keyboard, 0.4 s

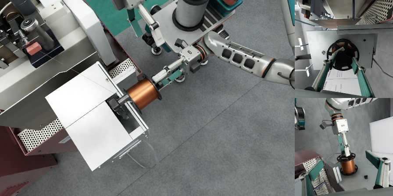R -5 558 337, 39 77 -51, 46 -64 -61, 138. L 29 687 231, -80 0 -60, 15 97 -19, 54. Camera 1578, -2 97 24, 100 2 0

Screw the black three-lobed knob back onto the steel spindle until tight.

L> d2 r3 s2 k35 e1 l26 x9
